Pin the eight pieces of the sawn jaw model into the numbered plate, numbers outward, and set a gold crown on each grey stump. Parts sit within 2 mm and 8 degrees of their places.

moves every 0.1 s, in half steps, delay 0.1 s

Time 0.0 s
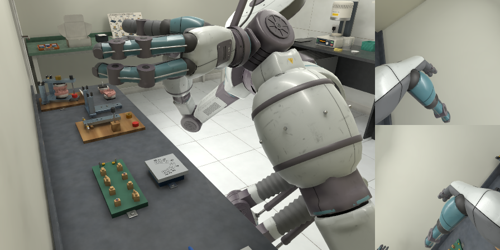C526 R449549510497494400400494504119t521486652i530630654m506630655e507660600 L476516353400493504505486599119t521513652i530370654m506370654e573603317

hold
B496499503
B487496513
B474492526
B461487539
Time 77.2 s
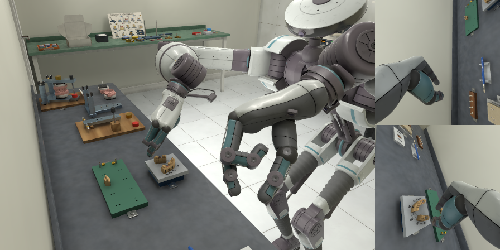C526 R474607430459591503469489406011t521536653i523580655m509556591e480568567 L521564334475571434596509473010t521464653i523420655m509445593e666561346

R435504460500562500500
R435508460500564500500e507488390
R435510460500564500500
R437510461500564500500
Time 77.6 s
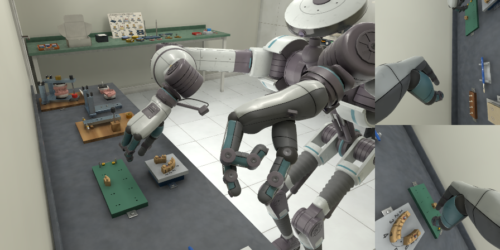C526 R462607423466592520432491427011t521536653i523580655m509555593e481567547 L521564334475571434596509473010t521464653i523420655m509445593e666561346

R440516463501558498500
R444518468503554500500e523502402
R450518473502546501500e523502412
R459518477500538503500e521504431
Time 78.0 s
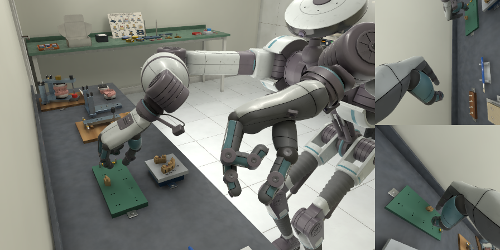C526 R451610417479592532408493460011t521536653i523580655m509555593e484567526 L521564334475571434596509473010t521464653i523420655m509445593e666561346

R472518484499528502500
R482516491500518503500
R491512496502508501500
hold
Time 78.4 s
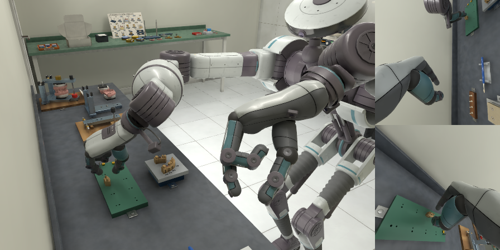C526 R445613413486592536402493481011t521536653i523580655m509555593e488568515 L521564334475571434596509473010t521464653i523420655m509445593e666561346

hold
hold
R500512500
R498524499t500501500i500499500
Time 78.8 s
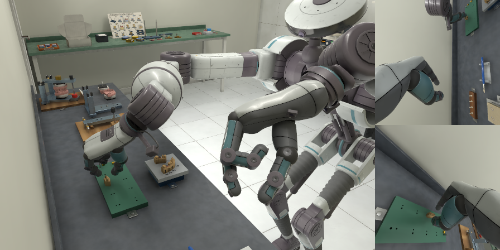C526 R444614413486592536402492482011t521536653i523580655m509555593e488569514 L521564334475571434596509473010t521464653i523420655m509445593e666561346

R498532499
R500528500t501505499i501495499m500500497
R500520500t500502500i500498500m500499500
R499514502t500502500i500498500m500499500
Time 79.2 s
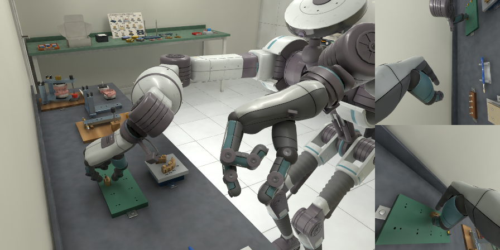C526 R444619413486592536402493482008t522538653i523578655m509555592e488572514 L521564334475571434596509473010t521464653i523420655m509445593e666561346

Rt500499501i500501501m500500502
R500504500t500501500i500499500m500501500
Rt500499500i500501500m500501501
Rt500503500i500497500
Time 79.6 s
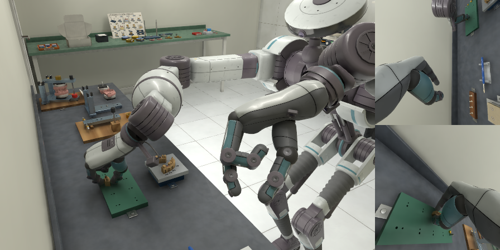C526 R444621413486592536402492482006t521539653i524577655m509555592e488573514 L521564334475571434596509473010t521464653i523420655m509445593e666561346

Rt500505500i501495500
hold
Rt500501500i500499500
Rt500503499i500496499m500500499
Rt501505498i501494498m500499496
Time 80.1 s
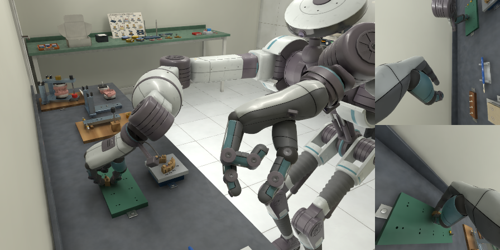C526 R444621413486592536402492482003t521541654i524574655m509555593e488573514 L522564334475571434596509473010t521464653i523420655m509445593e666561346

Rt501506498i501493498
Rm500500496
Rm500500496
Rm500500496
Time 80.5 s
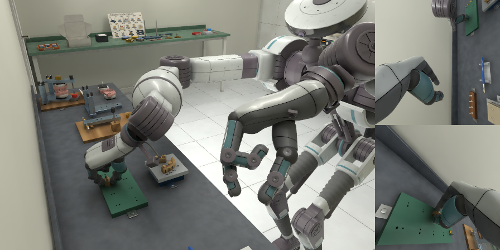C526 R444621413486592536402492482001t522542653i524573655m509554589e488573514 L521564334475571434596509473010t521464653i523420655m509445593e666561346

hold
Rm500500496
R500494500
R500484500
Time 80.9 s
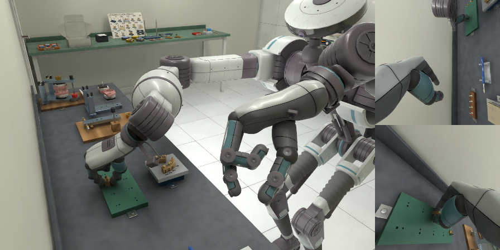C526 R444621413486592536402492482001t522542653i524573655m509554585e488573514 L521564334475571434596509473010t521464653i523420655m509445593e666561346

R500472500
R503464502e500476503
R514460508500496500500e496472515
R529458514500490500500
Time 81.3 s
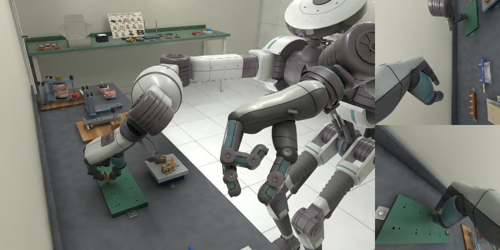C526 R444616413486592536402492482001t522542653i524573655m509554583e488570514 L521564334475571434596509473010t521464653i523420655m509445593e666561346

R555460526500480500500
R574458538500474500500
R595462550501466498500e479478582
R606466556501462498500e481480586
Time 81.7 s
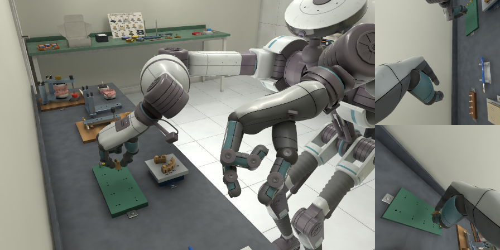C526 R454608418481592534405492470001t522542653i524573655m509554582e485566524 L521564333475571434596509473010t521464653i523420655m509445593e666561346

R613478559501460498500e484486585
R612488558501462496500e487496578
R602502553502464497500e490504567
R588516546502468497500e493510552
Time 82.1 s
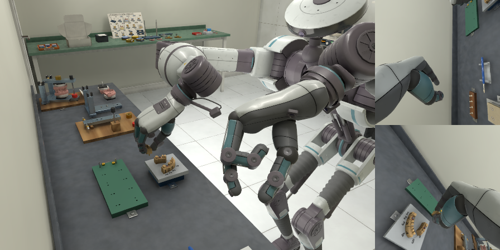C526 R475603429472592528417491445001t522542653i524573655m509554582e482563540 L522564334475571434596509473010t521464653i523420655m509445593e667561346

R567540534502476497500
R544550525502484497500
R520542513
R508518503
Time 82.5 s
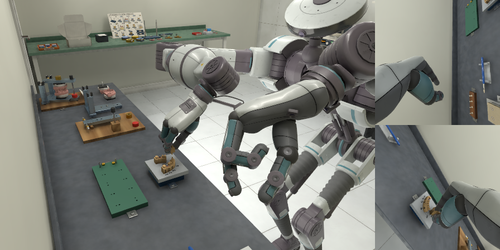C526 R489609437468592523428492431001t522542653i524573655m509554582e480567549 L522564334475571434596509473010t521464653i523420655m509445593e667561346

R501502498500500497500
hold
hold
R493502490499500502500
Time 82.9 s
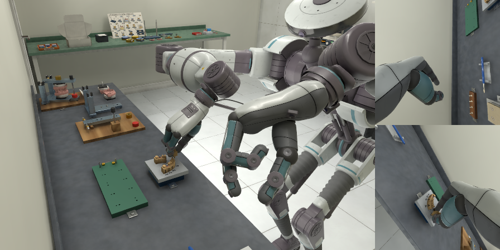C526 R490611437469592523429493430001t522542653i524573655m509554582e480569550 L522564334475571434596509473010t521464653i523420655m509445593e666561346

R488504479498500503500
R488506479496500502500
R494506485496500502500
R496504495
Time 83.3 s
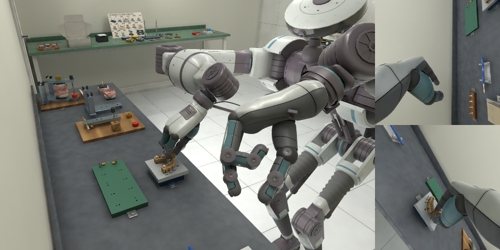C526 R489612434468592522429492430001t522542653i524573655m509554582e480569548 L521564334475571434596509473010t521464653i523420655m509445593e666561346

R498504499
R500506500
R501510498
hold
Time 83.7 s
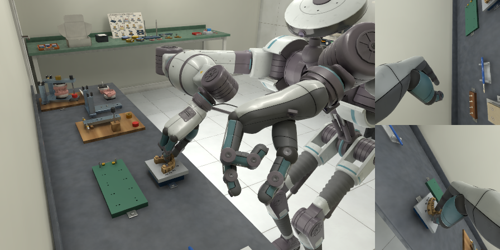C526 R488613433467592521429490430001t522542653i524573655m509554582e480570548 L521564334475571434596509473010t521464653i523420655m509445593e666561346

hold
hold
R500502500t501504499i501496499
R500506500t500501500i500499500
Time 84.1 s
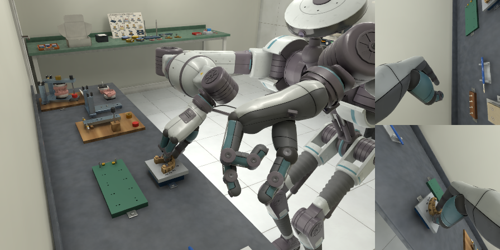C526 R488614433467592521429490430001t522542653i524573655m509554582e480571548 L521564334475571434596509473010t521464653i523420655m509445593e666561346

R499508502t500499500i500501500e501498498
Re500494503
R500502500t500499500i500501500
Rt500499500
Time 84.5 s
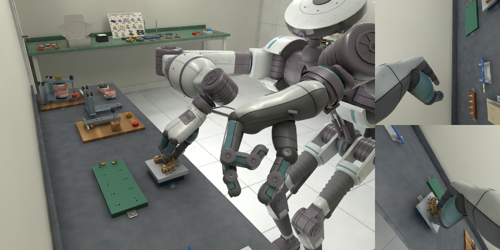C526 R488615433467592521429490430003t521541653i524574655m509554582e480571548 L521564334475571434596509473010t521464653i523420655m509445593e666561346

Rt500497500i499503500
R500496500t500496500i499504500
R500484500t500497500i499504500m500500503
R500474500
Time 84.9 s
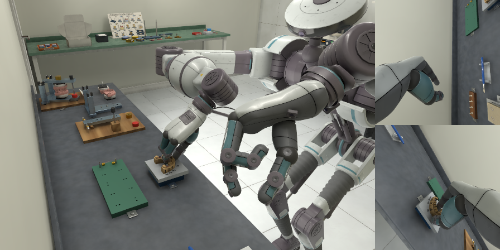C526 R488615433467592521429490430007t521538653i523577655m509554582e480570548 L521564334475571434596509473010t521464653i523420655m509445593e667561346

R500480500
R500492500m500500503
R500500500
Rm500500503
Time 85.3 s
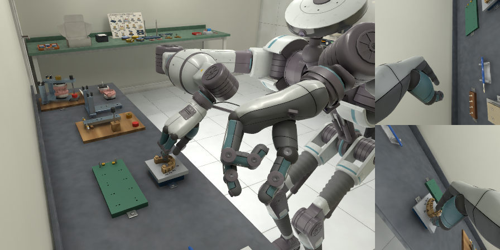C526 R488611433467592521429490430010t521537653i523580655m509554587e480569548 L522564334475571434596509473010t521464653i523420655m509445593e667561346

Rm500500503
hold
Rm500500503
Rt500498500i500503500
Rt500488502i499515502
Rt500472503i498531502
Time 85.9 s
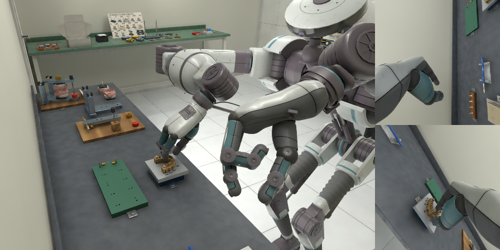C526 R488612433467592521429490430010t521536653i523580655m509554591e480569548 L521564334475571434596509473010t521464653i523420655m509445593e667561346

Rt500459500i499536499m500500501
Rt501466498i500532496
Rt500477496i500520496
Rt500489497
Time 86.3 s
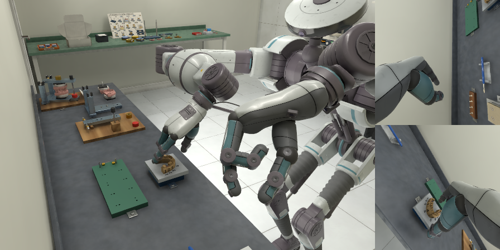C526 R488612433467592521429490430075t521494654i522624655m509554592e480569548 L521564334475571434596509473010t521464653i523420655m509445593e667561346

Ri500503499
hold
hold
R497500500500498500500t500503501i500496501
R492498501500496500500t500506501i500492501
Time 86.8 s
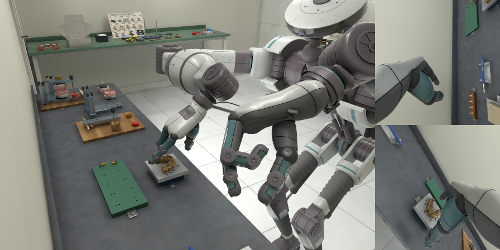C526 R488612433467592521429490430084t521486652i522628653m509554592e480569548 L521564334475571434596509473010t521464653i523420655m509445593e667561346

R486498502500492497500t500509501i500490501
R480498503501488496500t500511500i500493499
R472500504499484494500t500511500i500494498
R466498505500480493500t500511500i500494499
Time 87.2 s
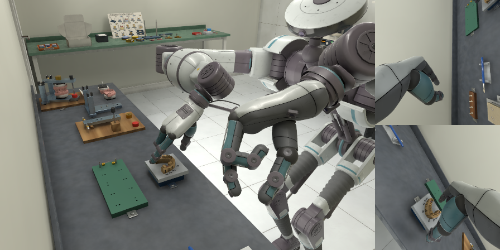C526 R486611433467593519432492427068t521496653i522615656m509554592e480569551 L522564334475571434596509473010t521464653i523420655m509445593e667561346

R461498506499476492500t500510500i500492500
R456496505500472490500t500509499i500490496e500504550
R451500506500470490500t501510493i501489490e501504548
R449498505501468488500t502511486i502490486
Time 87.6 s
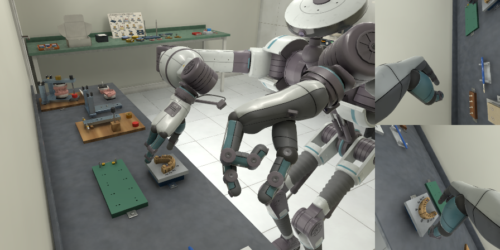C526 R478611434470594515445496417050t521509653i522605654m509554592e480571560 L521564334475571434596509473010t521464653i523420655m509445593e667561346

R445498507500466487500t502510483i502491485
R442498507500464487500t501506487i502492490
R440500508500464487500t501506493i502491496
R440502508500464487500t500508497i501490499
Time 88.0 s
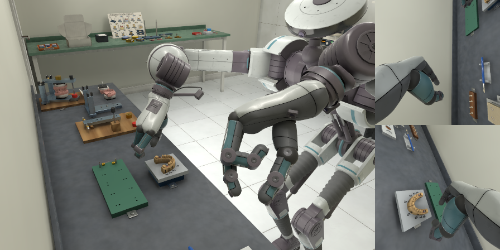C526 R468611435475596510466500406029t524523636i524591636m509554592e480573568 L522564334475571434596509473010t521464653i523420655m509445593e666561346

R439502505500464487500t500510499i501489500e502512511
R439502505500464487500i501495500e500510503
R439502505500464487500t500506500i500496500
R441506506500464487500t500507500i500498500
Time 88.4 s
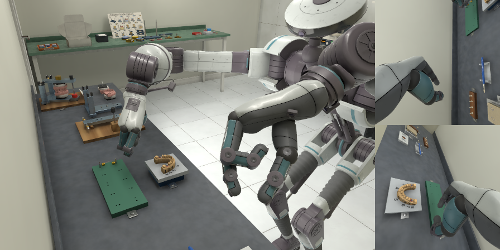C526 R455611436483598504494503400013t524533633i526579635m509554592e480576570 L522564334475571434596509473010t521464653i523420655m509445593e666561346

R445504504498466489500t500497499i500497499m500500499
R446506505500468490500t500497500i500499500m500500501
R449508505502470491500t500500501
R453508503502470491500t500503501
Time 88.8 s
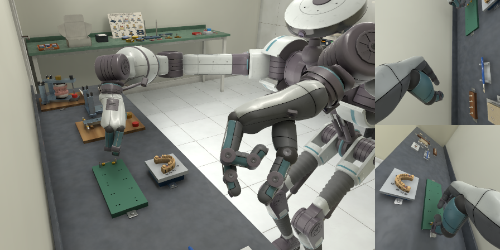C526 R445612436490599500515502401011t524534633i526577635m509554592e480579566 L521564334475571434596509473010t521464653i523420655m509445593e666561346

R459512502502474491500t500504500
R463514503500478493500t500501499i500499500e499500457
R469516502502482494500t500502499i500497499m500500497
R475514504501484496500t500502500i500501500m500501500
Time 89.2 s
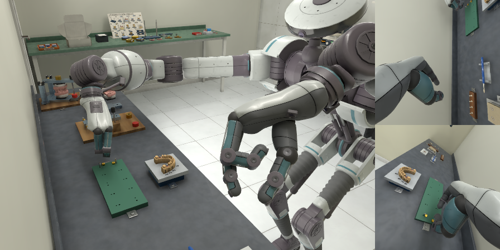C526 R437614437497600499534501406008t524537633i526577635m509554593e480581556 L521564334475571434596509473010t521464653i523420655m509445593e666561346

R484516501501488498500i500501500
R489518502501494498500
hold
R497504500
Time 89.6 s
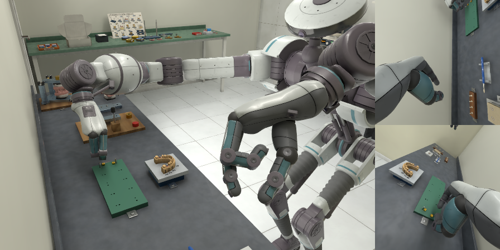C526 R433618437499600500542500409007t524539633i526577635m509555593e480582551 L521564334475571434596509473010t521464653i523420655m509445593e666561346

hold
R500500500
hold
R502508501500498500500
R504522501500494500500
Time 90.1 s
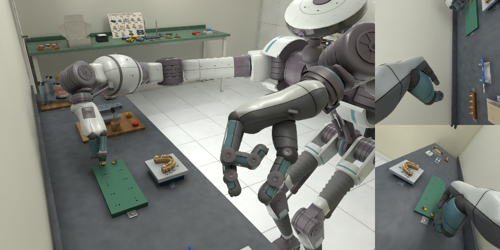C526 R433618437499600500542500409007t524539633i526577635m509555593e480582550 L521564334475571434596509473010t521464653i523420655m509445593e666561346

R506534502500492500500
R504536501500492500500t500503499i500498499m500499498
R503530502t500501500i500499500m500499500
R502522501t500501500
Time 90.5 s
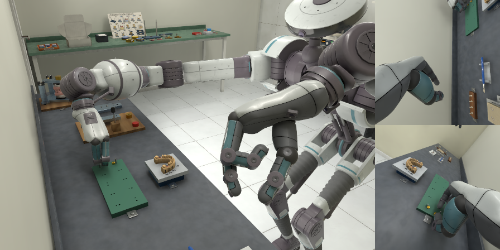C526 R434624437499600500546500411005t524540633i526576635m509554592e480586550 L521564334475571434596509473010t521464653i523420655m509445593e666561346

R500514500t500502499i500498499m500500497
Rt500499500i500500501m500501500
Rt500502499i500498499m500500499
Rt500500501i500500501m500500502
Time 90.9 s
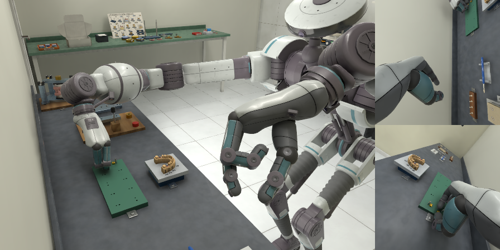C526 R434627438499600500546500411003t524541633i527575635m509554591e481587550 L521564334475571434596509473010t521464653i523420655m509445593e666561346

Rt500504501i500496501
Rt500504501
Rt500504500i501495500
Rt500504500i501495500
